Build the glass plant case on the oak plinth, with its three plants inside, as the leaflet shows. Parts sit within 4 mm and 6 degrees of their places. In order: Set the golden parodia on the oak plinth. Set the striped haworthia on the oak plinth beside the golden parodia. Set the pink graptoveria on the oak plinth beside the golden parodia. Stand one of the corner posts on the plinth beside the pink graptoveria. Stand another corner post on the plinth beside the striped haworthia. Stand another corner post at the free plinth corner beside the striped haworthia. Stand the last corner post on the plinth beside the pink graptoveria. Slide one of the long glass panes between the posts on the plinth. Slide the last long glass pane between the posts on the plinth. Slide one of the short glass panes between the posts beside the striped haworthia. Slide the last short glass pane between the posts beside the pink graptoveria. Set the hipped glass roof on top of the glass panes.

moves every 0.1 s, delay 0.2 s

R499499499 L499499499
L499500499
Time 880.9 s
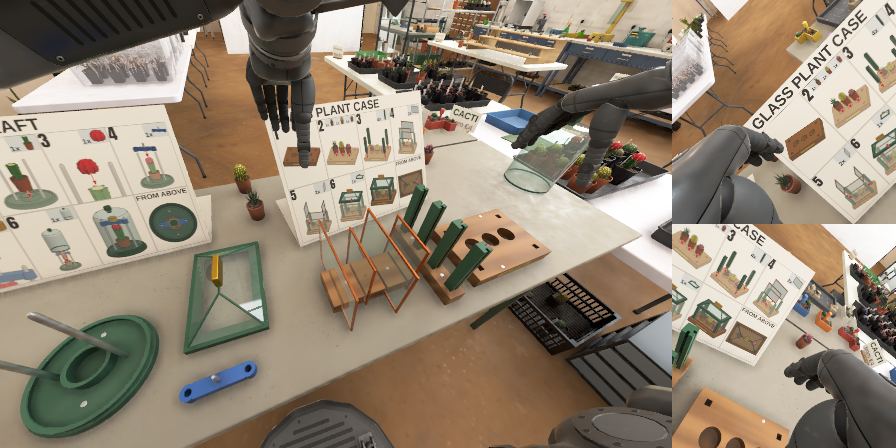C547 R590542335500600500471500596096t515488623i521606624m504606625r487607622l472604602e632546267 L486539335500600500529500404096t515512623i521394624m504394625r487393622l472396602e424510275 E484537

R499500499e500502501 Le501498500
Re500503501 Le501495499
Re500503501 Le500493498
Re499503502 L499501499e500492499
Re498503502 L499500499e500489498
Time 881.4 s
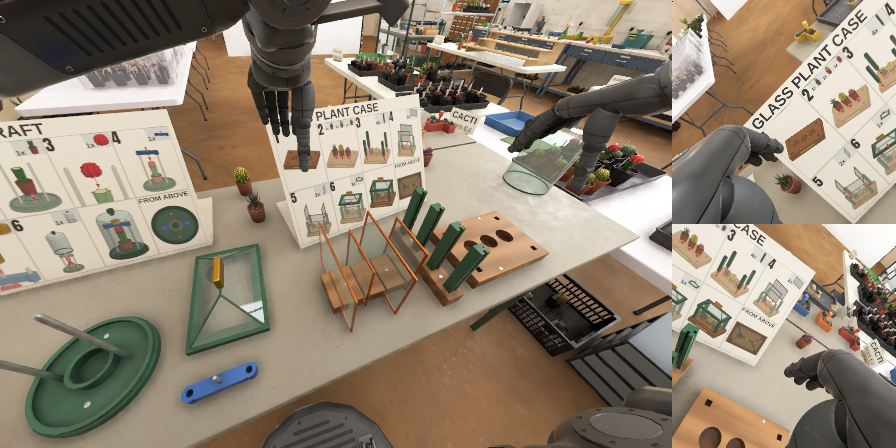C546 R589545337500600500471500596096t515488623i521606624m504606625r487607622l472604602e632549269 L486542336500600500529500404096t515512623i521394624m504394625r487393622l472396602e423511276 E484537

Re497504501 Le500488497
Re497504501 Le500489498
Re496503500 Le501489498
Re496502499 L499499499e501489498
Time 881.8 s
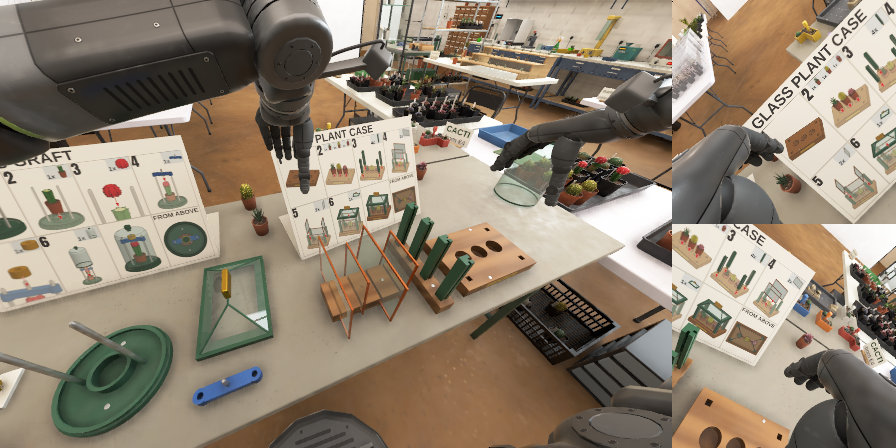C544 R588555342500600500471500596096t515488623i521606624m504606625r487607622l472604602e629560275 L484552341500600500529500404096t515512623i521394624m504394625r487393622l472396602e421516280 E484537

R499498499e496501498 Le501489498
R499498498e497501498 L499499498e501491499
Re498500498 Le501493499
R499498499e498500499 L499498499e501495500
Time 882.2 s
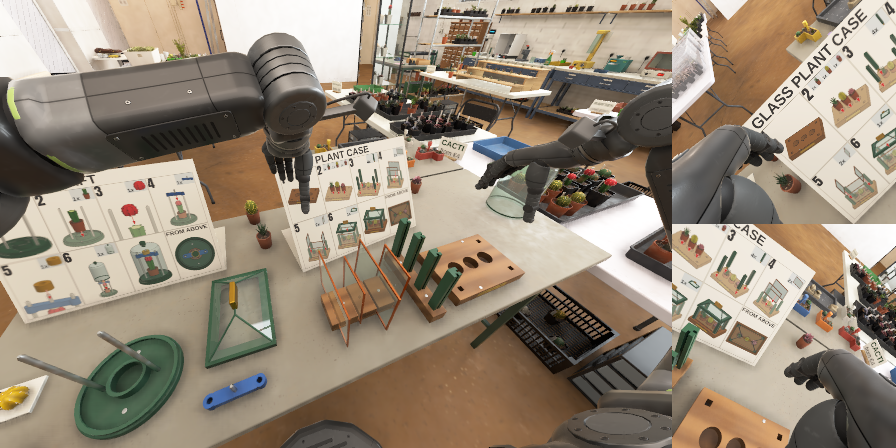C542 R586564347500600500471500596096t515488623i521606624m504606625r487607622l472604602e626569278 L482562346500600500529500404096t515512623i521394624m504394625r487393622l472396602e420521283 E484537

Re499500499
hold
hold
hold
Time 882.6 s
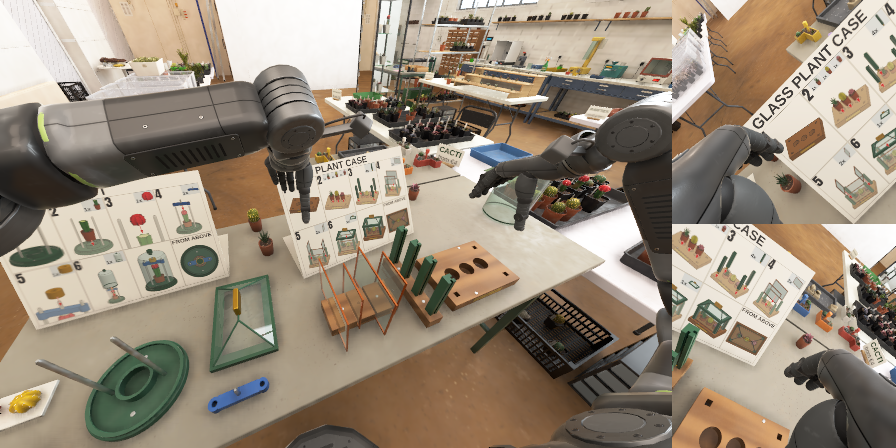C541 R586568348500600500471500596096t515488623i521606624m504606625r487607622l472604602e625573279 L482565347500600500529500404096t515512623i521394624m504394625r487393622l472396602e419523285 E484537

hold
hold
E510502
E531506
E554511
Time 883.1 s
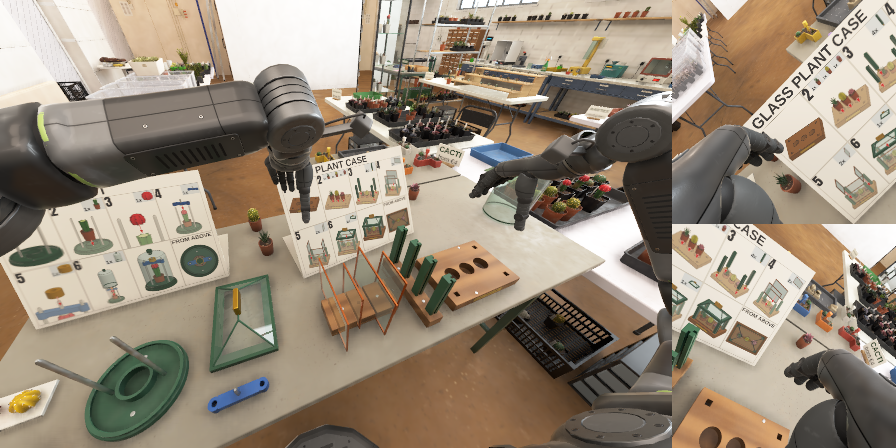C541 R586567348500600500471500596096t515488623i521606624m504606625r487607622l472604602e625572279 L482564347500600500529500404096t515512623i521394624m504394625r487393622l472396602e419523285 E484537

E562513
E548510
hold
hold
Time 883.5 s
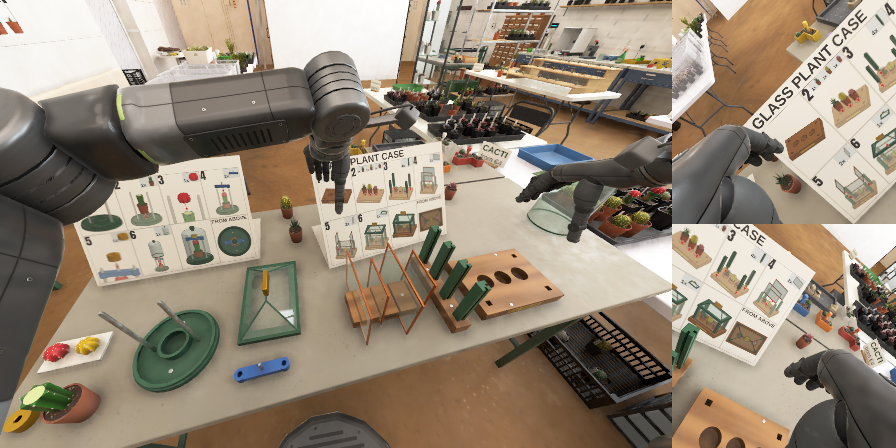C544 R609566328500600500491500600096t515488623i521606624m504606625r487607622l472604602e633571252 L507563349500600500509500400096t515512623i521394624m504394625r487393622l472396602e433522301 E496539

hold
hold
hold
hold
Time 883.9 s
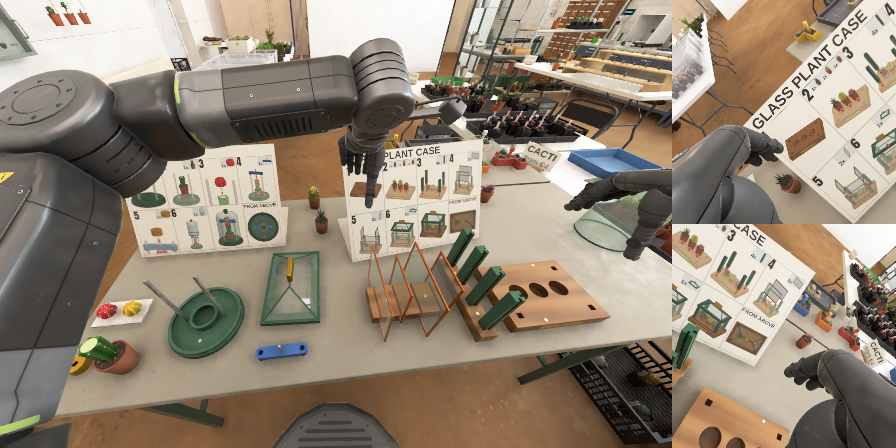C545 R615566321500600500497500600096t515488623i521606624m504606625r487607622l472604602e634571244 L515563348500600500503500400096t515512623i521394624m504394625r487393622l472396602e437522305 E499540

hold
B500497500
B501490501
B503482503
B504474504
B504467504
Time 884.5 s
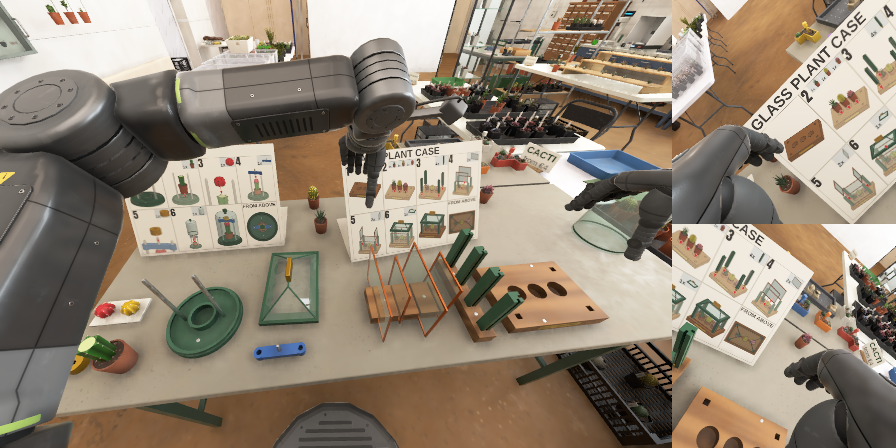C545 R616566322500600500497500600096t515488623i521606624m504606625r487607622l472604602e636571245 L515563348500600500503500400096t515512623i521394624m504394625r487393622l472396602e439522305 E499540

B505460505
B506454506
B507450507
B507446508
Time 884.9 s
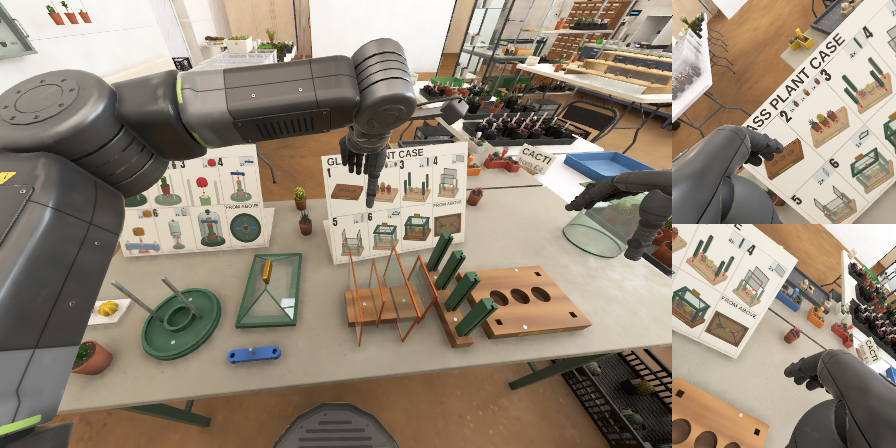C545 R615566322500600500497500600096t515488623i521606624m504606625r487607622l472604602e635571245 L515563348500600500503500400096t515512623i521394624m504394625r487393622l472396602e438522305 E499540

B508444508
B508443508
B508443508
B507444508
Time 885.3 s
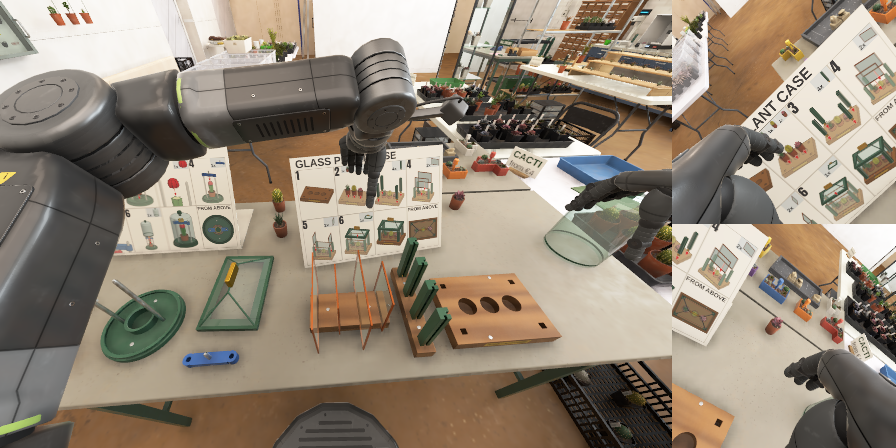C545 R615566322500600500497500600096t515488623i521606624m504606625r487607622l472604602e634571244 L515563348500600500503500400096t515512623i521394624m504394625r487393622l472396602e437522305 E499540

B507447507
B506451506
B506455506
B505461505
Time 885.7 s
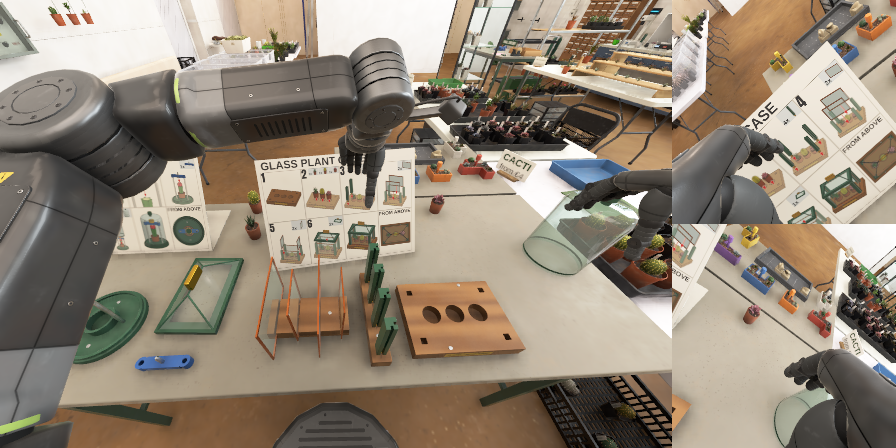C545 R615566321500600500497500600096t515488623i521606624m504606625r487607622l472604602e634571244 L514563348500600500503500400096t515512623i521394624m504394625r487393622l472396602e437522305 E499540

B504468505
B503475504
B503483502
B502491501
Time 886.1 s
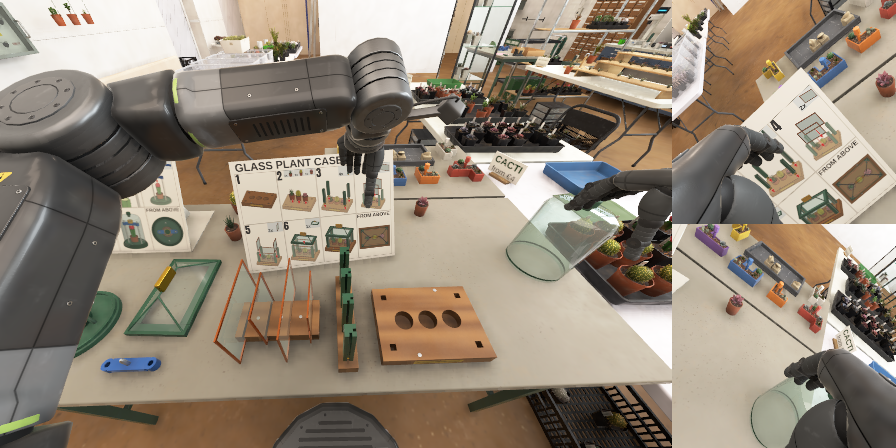C545 R614566321500600500497500600096t515488623i521606624m504606625r487607622l472604602e634571244 L514563348500600500503500400096t515512623i521394624m504394625r487393622l472396602e436522305 E499540

hold
hold
hold
hold
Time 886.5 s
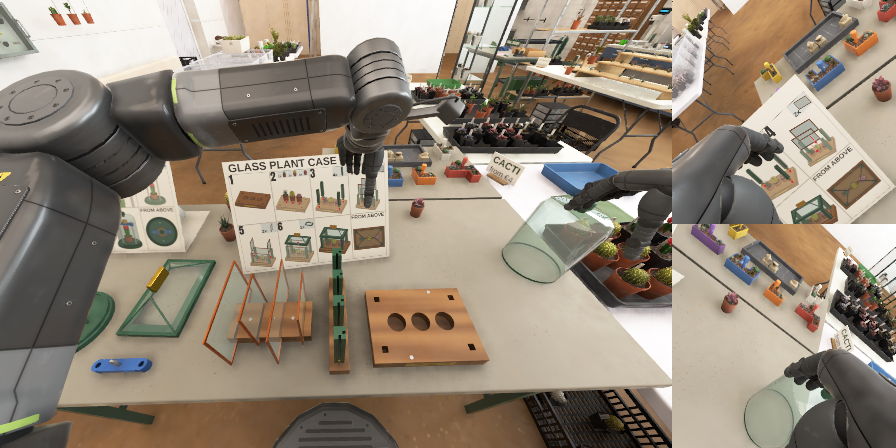C545 R614566321500600500497500600096t515488623i521606624m504606625r487607622l472604602e634571244 L514563348500600500503500400096t515512623i521394624m504394625r487393622l472396602e437522305 E499540

hold
hold
hold
hold
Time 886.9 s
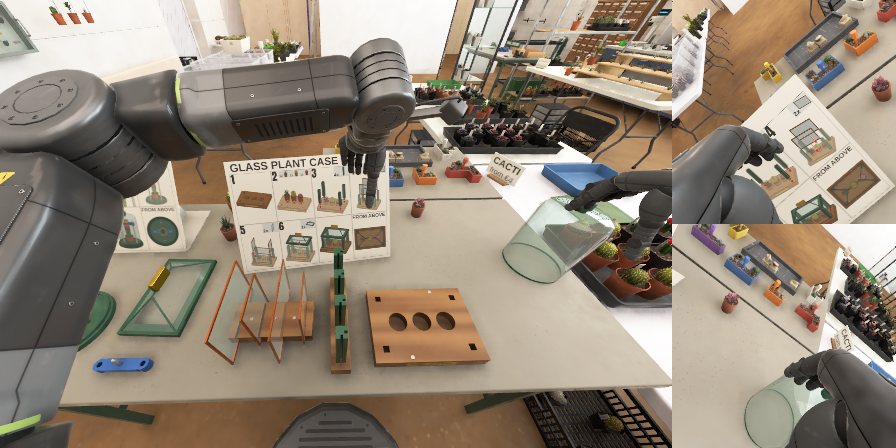C545 R615566321500600500497500600096t515488623i521606624m504606625r487607622l472604602e634571244 L515563348500600500503500400096t515512623i521394624m504394625r487393622l472396602e437522305 E499540

L490498504500502501500t500498501i500502501m500503500r500503500l500502501
R499499499 L481496509500505503500t500492501i500508501m500508500r500508500l500506503
L469494516500509505500t500489501i500511501m500512500r500512500l500508504
L459493521501512506500t500488500i500513500m500512500r500512500
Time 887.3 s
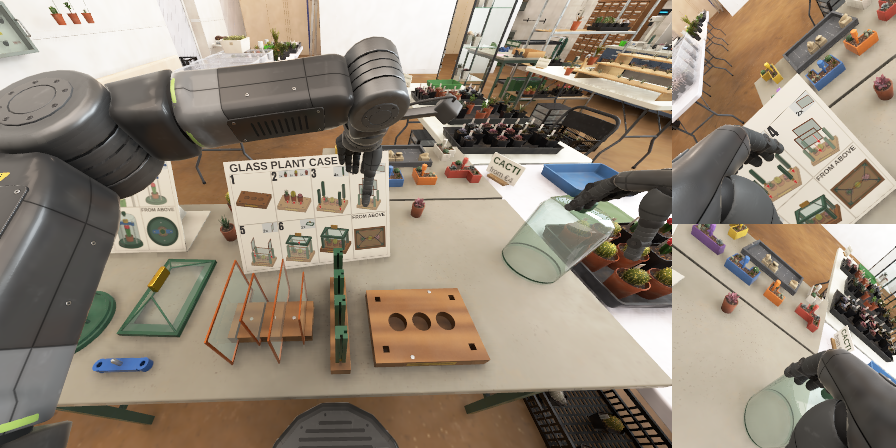C545 R615566321500600500497500600096t515488623i521606624m504606625r487607622l472604602e634571245 L511563350498600500499500400096t515509624i521398625m504397625r488397622l472398604e434522305 E499540

L454492523501513507500t500494501i500502500m500501500r500506500l500505502
L453492523501513507500t500479500i500510501m500505500r500505500l501505502e471501493
L453492524502513508500t500497500i500503500e473500492
L454491524503513508500t500485499i500509500m500506500r500502500l500502501e474503492
